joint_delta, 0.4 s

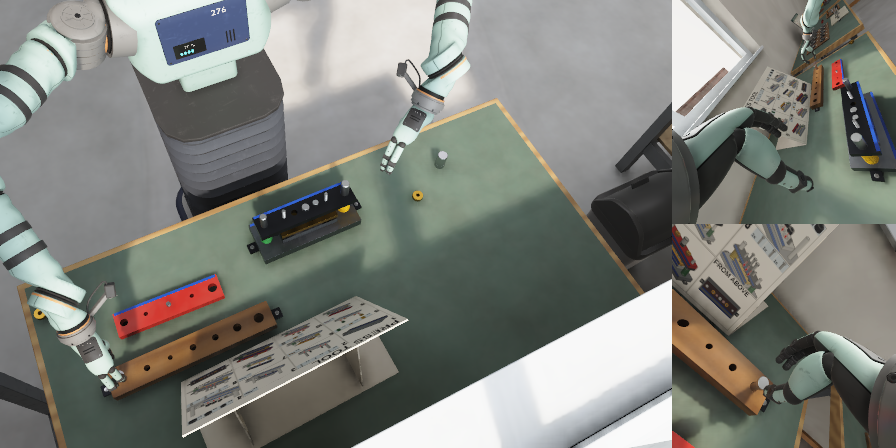R joints 85 71 -111 76 98 -25 35, 590 -415 107, 0 1 -100, 100 1 0, 33, tips 13 17 105, 20 62 105, 5 62 105. L joints 73 89 -68 108 135 -49 -15, 470 249 264, 4 -17 -99, -59 79 -16, 69, tips 13 2 105, 20 -80 105, 5 -81 105. Torso joints 325. Base. Camera 976 -177 1229, -39 23 -89, 44 90 4

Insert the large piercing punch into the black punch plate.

R463475508460497526481501t500499500i500500499m500500500 L500500500501500500500499t500501500i500499500m500500500 B500500500
